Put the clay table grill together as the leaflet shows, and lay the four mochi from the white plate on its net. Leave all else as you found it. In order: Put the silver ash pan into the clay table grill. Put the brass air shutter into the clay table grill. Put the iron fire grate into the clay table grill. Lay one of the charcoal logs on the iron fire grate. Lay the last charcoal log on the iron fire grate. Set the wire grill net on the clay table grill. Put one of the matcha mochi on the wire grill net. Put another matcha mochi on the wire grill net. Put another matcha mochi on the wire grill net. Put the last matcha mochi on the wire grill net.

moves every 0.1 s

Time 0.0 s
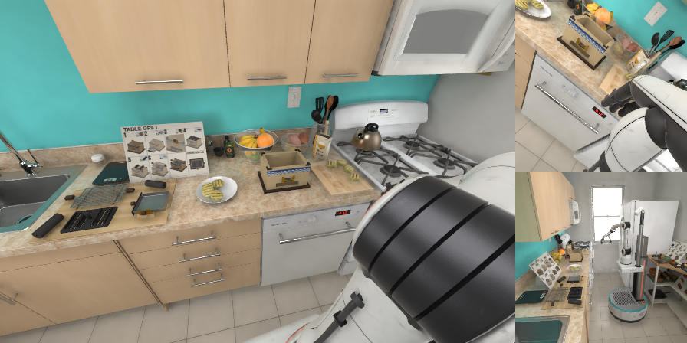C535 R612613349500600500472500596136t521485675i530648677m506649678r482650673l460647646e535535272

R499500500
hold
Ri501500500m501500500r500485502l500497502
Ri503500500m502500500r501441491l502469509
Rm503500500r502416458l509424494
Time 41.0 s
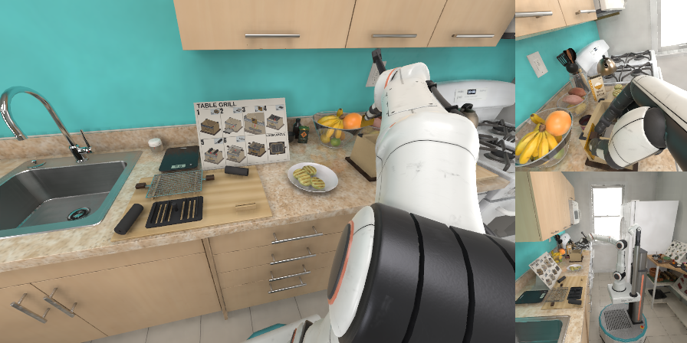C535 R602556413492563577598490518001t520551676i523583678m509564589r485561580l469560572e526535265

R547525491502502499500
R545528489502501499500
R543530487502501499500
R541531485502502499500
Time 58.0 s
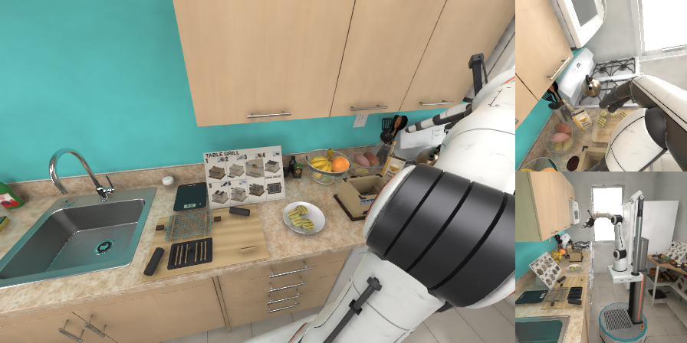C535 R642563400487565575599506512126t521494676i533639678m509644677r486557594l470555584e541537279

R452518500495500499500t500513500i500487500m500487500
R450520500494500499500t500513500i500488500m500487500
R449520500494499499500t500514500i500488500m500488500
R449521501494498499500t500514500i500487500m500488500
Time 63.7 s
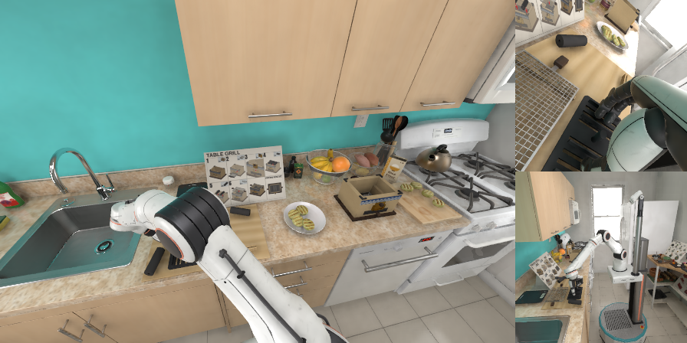C535 R429679365502600500598498519074t521519676i533614678m509614678r486557594l470555585e472566304

R502506499
R502502499
hold
hold
Rt500505500i500495500m500495500
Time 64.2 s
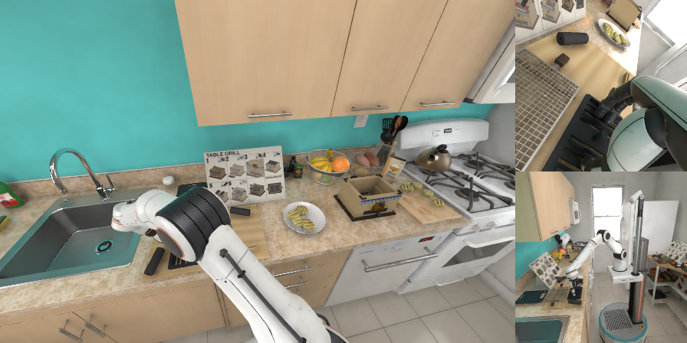C535 R429680365501600500598499519073t521519676i533614678m509614678r486557594l470555585e472565305

hold
Ri500495500m500495500
Ri500495500m500495500
Ri500495500m500495500
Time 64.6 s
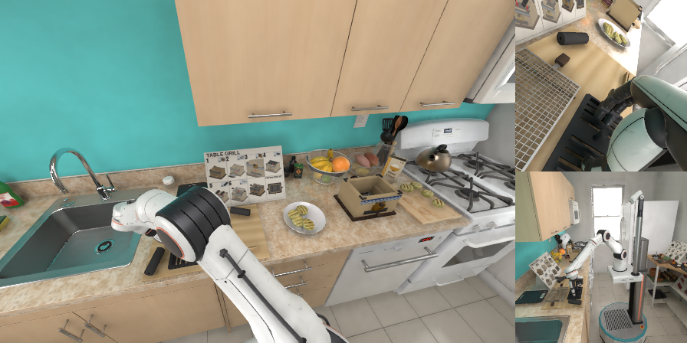C535 R429680365500600500598500519066t521521676i534608678m509608678r486557594l470555585e472565305

Rt500505500i501500500m501500500
Ri500501500m500501500
Rt500505500
Rt500505500
Rt500505500
Rt500505500
Rt500505500
Rt500505500
hold
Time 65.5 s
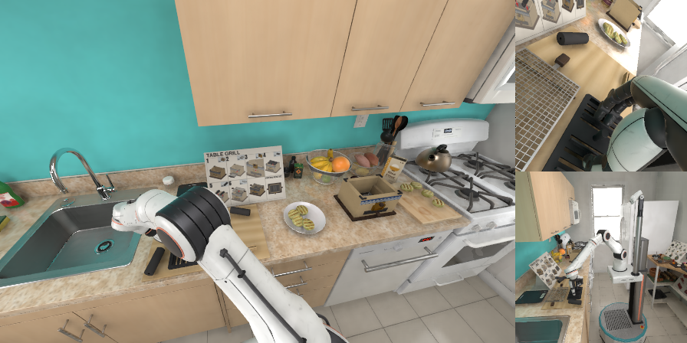C535 R429680365500600500598500519063t521525677i534609678m509609678r486557594l470555585e472565305

Rt501501500
Rt501512498i499494499m500494498r500500498l500500498
Rt502525495i499487498m500487497r500500496l501500496
Rt503536491i499482497m500483495r500500496
Rt503531492r500500496l501501496
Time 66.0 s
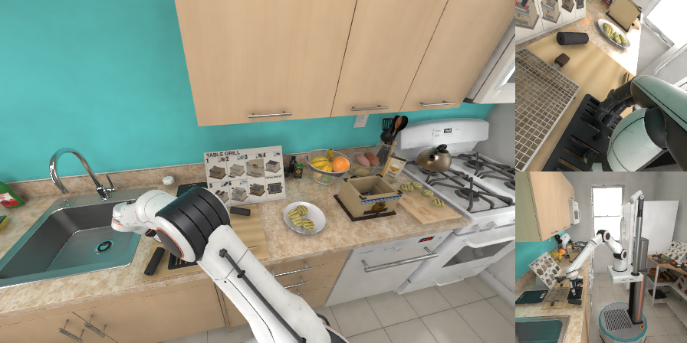C535 R429680365501600500598499519054t521530676i534606678m509606677r486557590l470555581e472566305

Rt503533492i498483497m499483496r500500496l501501496
Ri498483497r500500496
Rr500501496l500501497
Rr500501496l500501497
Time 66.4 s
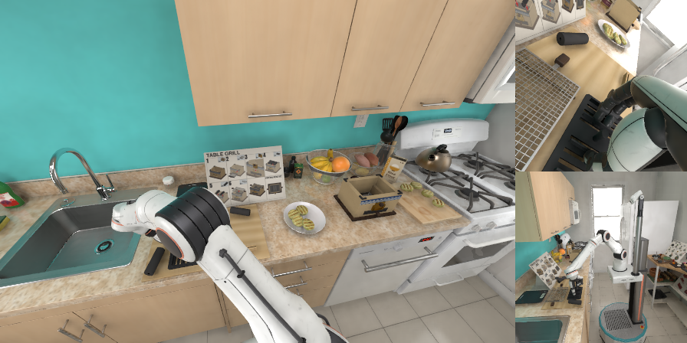C535 R429680365501600500598499519054t521530676i533605678m508605678r486557586l470557577e472566305

R502495499
R502484500r500501496l500501497
R506474502
R513468504
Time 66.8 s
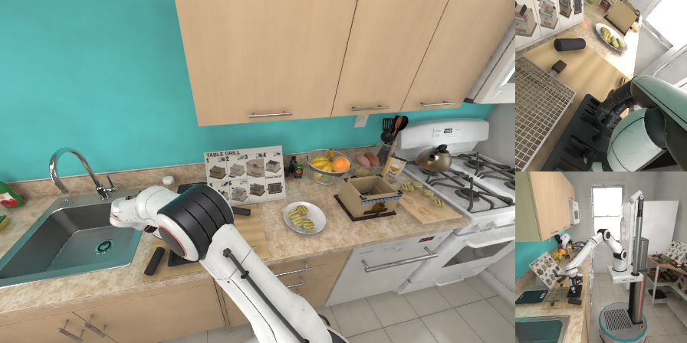C535 R431673366501600500598499519054t522530676i533605678m508605678r486558581l469558573e474563304

R525468507m500484495r499502498l500501499
R537471512
R544474514
R546477515r500502499
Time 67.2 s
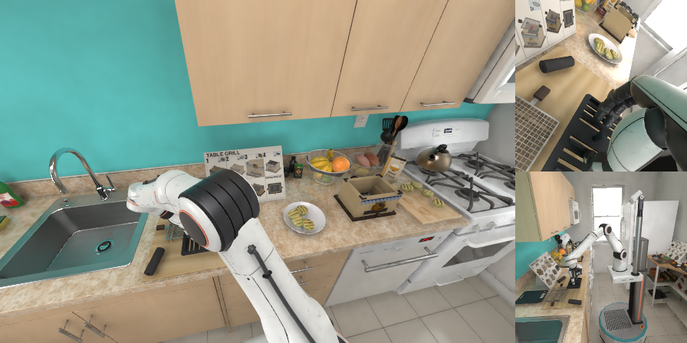C535 R447663371501600500598499520054t522530676i533605678m509605678r486560580l469559573e485554302

R546477515
R547477515
R547476516
R547476516
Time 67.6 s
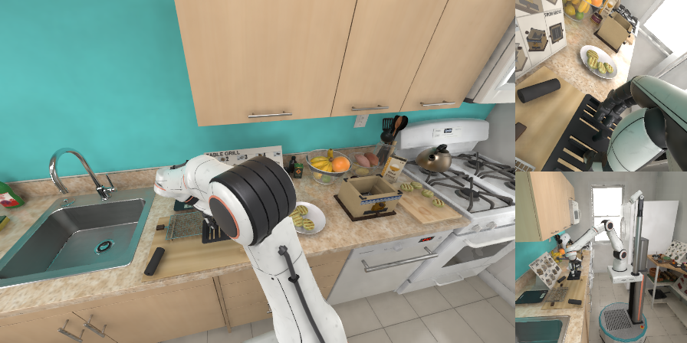C535 R467654378500600500598500519054t522530676i533605678m509605678r486561580l469559573e497547300

R547477515
R548477515
R547478516
R547480516
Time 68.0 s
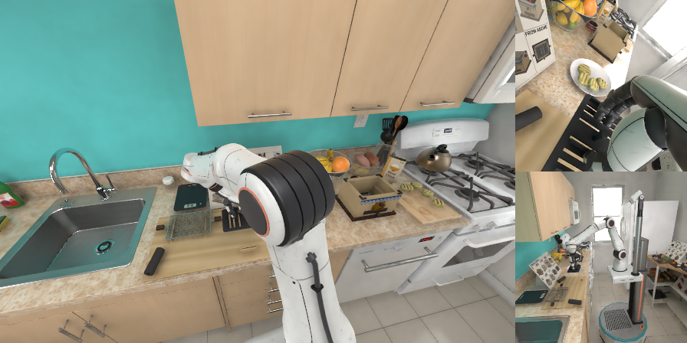C535 R487645385500600500598500519054t522530676i533605678m509605678r486561580l469559573e508542296

R549482516
R550485516
R550488517501501499500
R550490517
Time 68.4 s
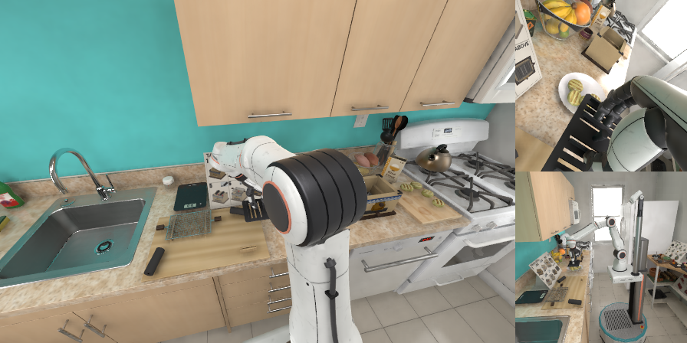C535 R508641393500600500598500519054t522530676i533605678m509605678r486561580l469559573e515540294

R550493516
R551495516501500499500
R551496517
R550497517
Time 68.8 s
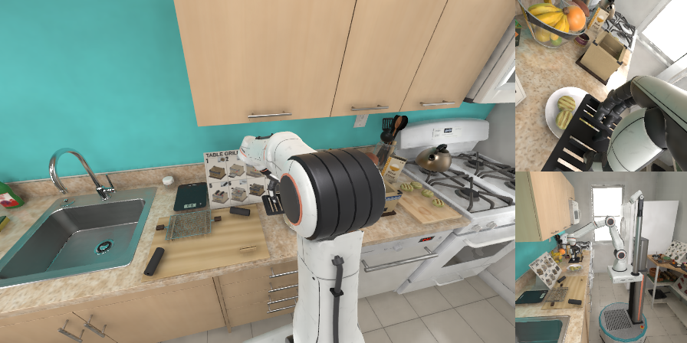C535 R530640400500600500598500519054t522530676i533605678m509605678r486561580l469559573e521539295

R551497517501500499500
R551497517
R550496517
R550497517
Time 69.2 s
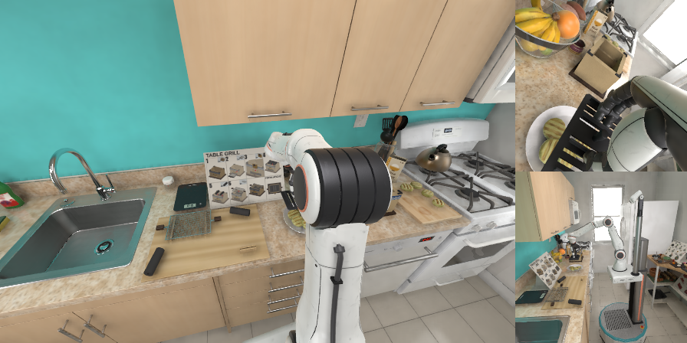C535 R552640408500600500598500519054t522530676i533605678m509605678r486561580l469559573e525541299

R550497517
R550497517
R549497516
R550497517502500499500
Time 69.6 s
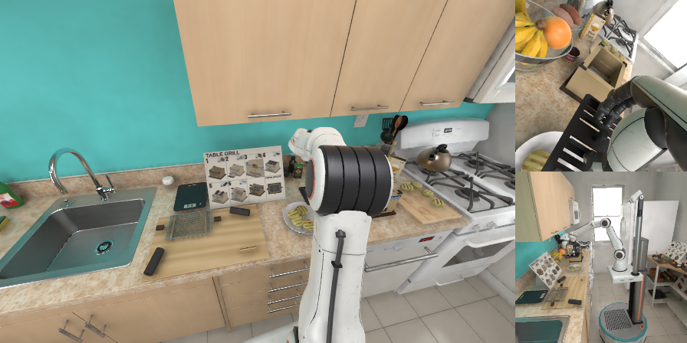C535 R571640414500600500598500519054t522530676i533605678m509605678r486561580l469559573e531543306

R550497517t501533492
R550497517
R549497517
R549496518
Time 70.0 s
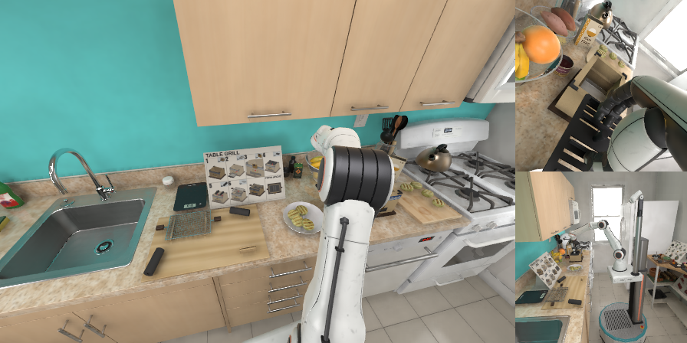C535 R595641423500600500598500519054t521530676i533605678m509605678r486561580l469559573e538548314

R550496518
R551496517
R550497517
R550497517
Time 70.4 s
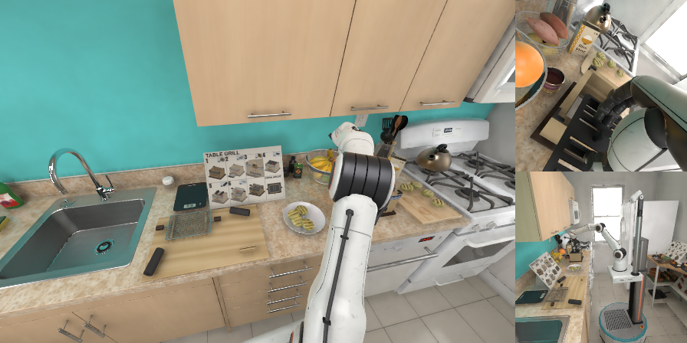C535 R617641430500600500598500519054t521530677i533605678m509605678r486561580l469559573e548557323

R548497517
R547496517502500499500
R540496514
R530496510t503533491
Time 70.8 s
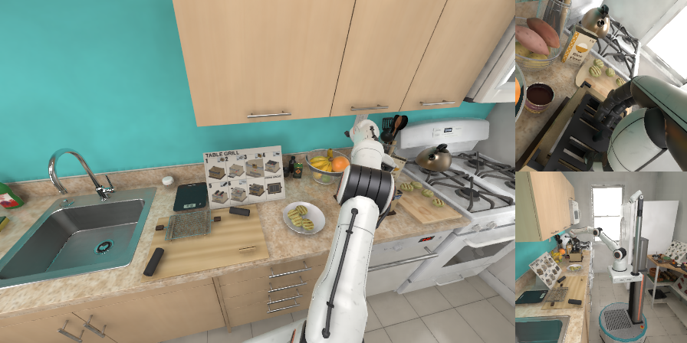C535 R636641437499600500598501519054t521530677i533605678m509605678r486561580l469559573e558570332

R518496506
R507495503
hold
hold
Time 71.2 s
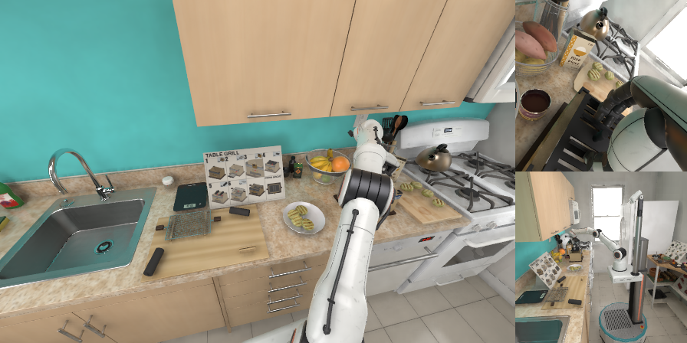C535 R640641438500600501598500519054t521530676i533605678m509605678r486561580l469559573e561575334

hold
hold
hold
R498495498
hold
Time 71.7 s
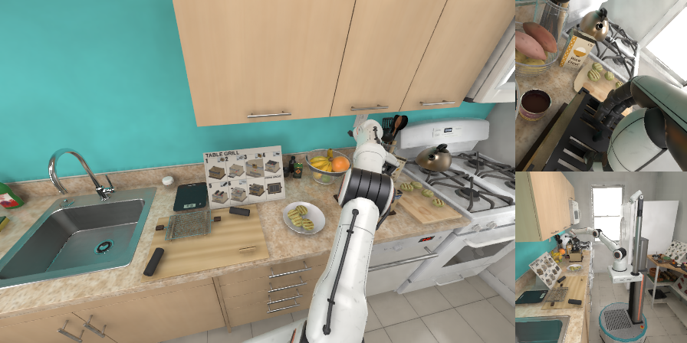C535 R639641438501600501598499519054t521530676i533605678m509605678r486561580l469559573e561574334

hold
hold
R505504498499501501500
R510510497497502501500
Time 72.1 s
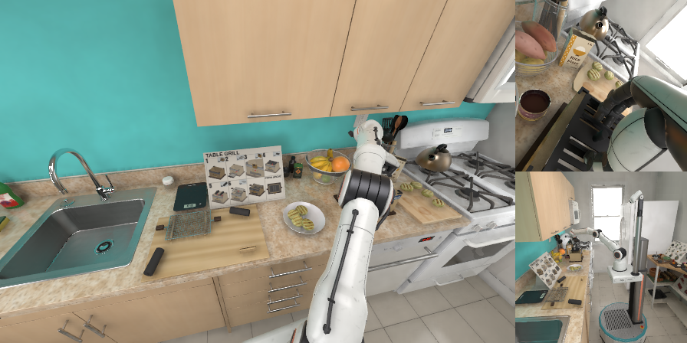C535 R641642438500600500598500518054t521530676i533605678m509605678r486561580l469559573e561575334

R509513497
R503510498
R499507498
R499507498
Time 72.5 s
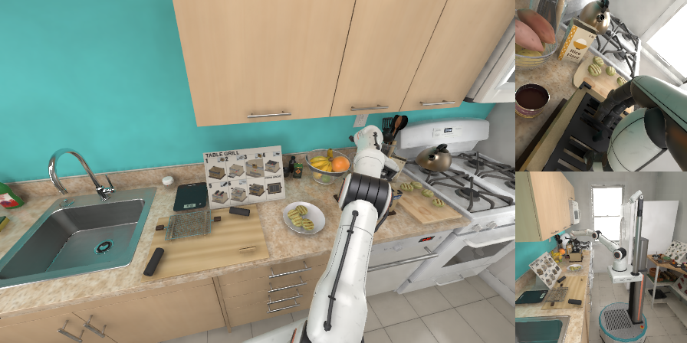C535 R643648438499600499599501517054t521530676i533605678m509605678r486561580l469559573e563579336

R499511499
R499516499
R499519499t504533491
R499517498
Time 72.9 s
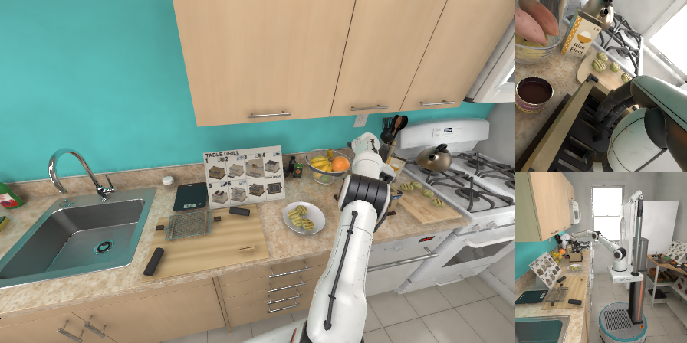C535 R643657438499600499598501517054t521530676i533605678m509605678r486561580l469559573e563581337

R499512498
R499507499
R499502499
hold
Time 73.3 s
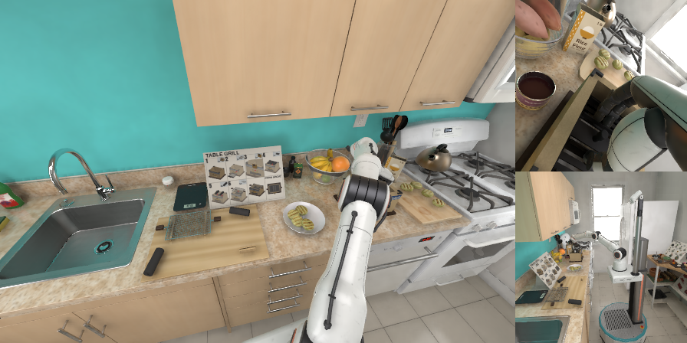C535 R643661438500600499598501517054t521530676i533605678m509605678r486561580l469559573e563582337

hold
R499499498t503525494i499488498m499487496
Rt501509499i500496500m500496499
Rt500499500i500501500m500501500
Rt500499500i500501500m500501500
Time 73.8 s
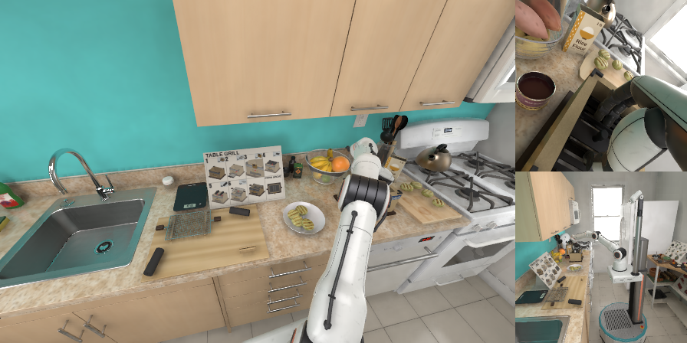C535 R643661438500600499598500517057t521528677i534606678m509607678r486561580l469559573e563581337

Rt500499500i500502500m500502500
Rt500498500i500502500m500502500
Rt500493500i500506500m500505500r500499502l500499502
Rm500505500l500500504
Rt500496500i500503500m500502500r500497508l500499505
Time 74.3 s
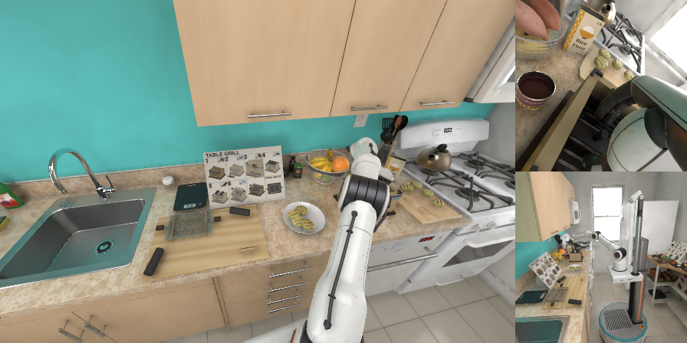C535 R643661438500600499599501517068t521522677i534612678m509612678r486560581l469559574e564581337

Ri500499500r500498506l502496505
Rl501497506
Rr500500503l500500504
Rr500500503l500501504
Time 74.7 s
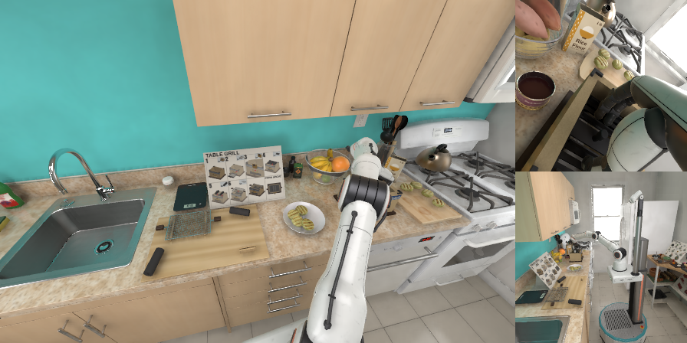C535 R643661438500600499599500517069t521521677i534612678m509612678r486558588l469556581e564581337

R499499499i500499500r500500503
Rr500500503
R499497499r500500503l501499501
R499485499l501499501
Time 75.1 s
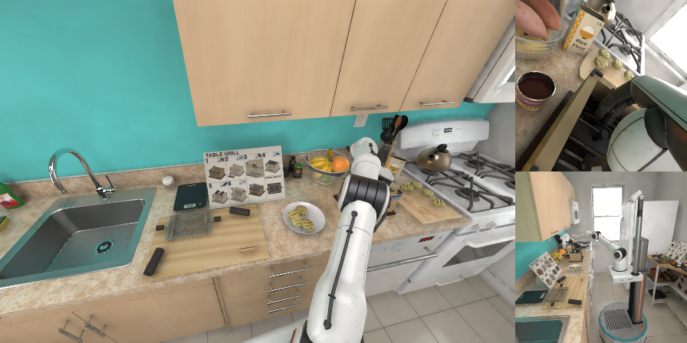C535 R642660438500600499599501517068t521521677i534611678m509612678r486558592l470556584e564582337

R499471499r500499502
R499459498
R496457497500499500500t500503500i500497500m500497500
R482464494500494500500t500505500i500495500m500495500
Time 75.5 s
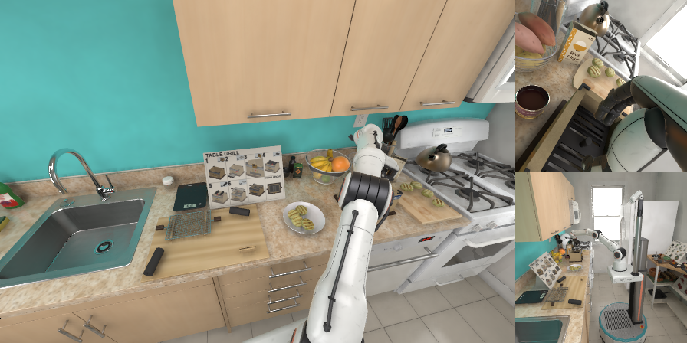C535 R641644438500600499598500519066t521523677i534609678m509610678r486557594l470555584e562578336

R467476489500489501500i500495500m500495500
R456486486500486500500i500499500m500499500
R452494484500485500500t501500500i500499500m500499500
R449498483500484501500t501503499i500497499m500497499
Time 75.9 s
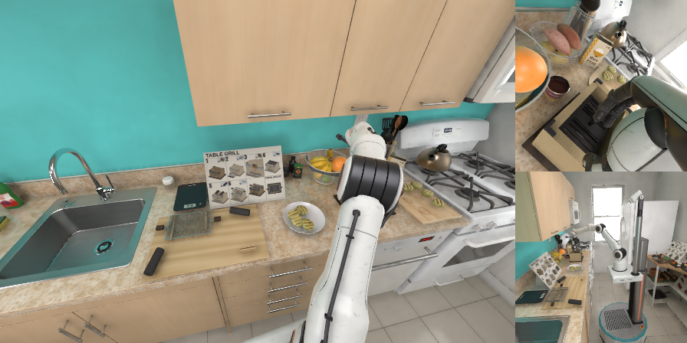C535 R622640432501600499592500540059t521526677i534606678m509607678r486557594l470555584e553559324

R449498483500483501500t501511498i499493499m500493498r500501497l500501497
R448498483500483501500t500501500i500499500m500499500r499500500l501500500
R447498483500483501500i500502501r500500501l500500501
R448498483499483502500
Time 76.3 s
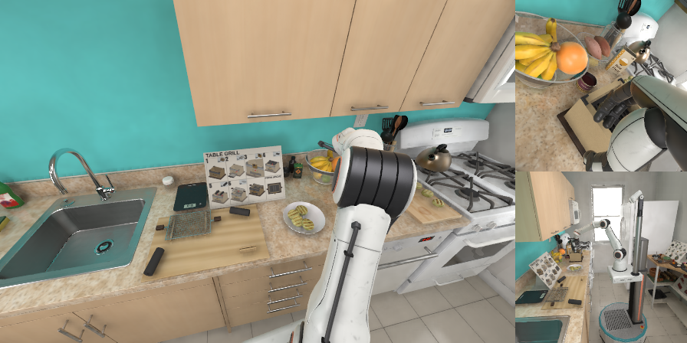C535 R599639425501600500578499562054t522529676i533604678m509605678r486557594l470555584e543547310

R448498483499483502500
R449499483500483502500
R448499483500483501500
R447498484500483501500
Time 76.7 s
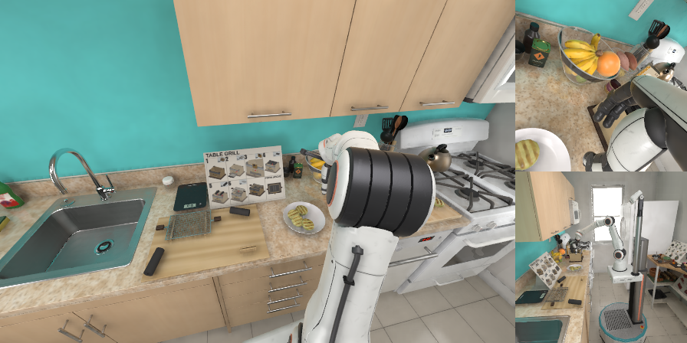C535 R577639418502600500560499580056t521528677i533605678m509605678r486557594l470556585e536540297

R448498484499483502500
R449499484499483502500
R448499484499482502500
R448498484500483502500
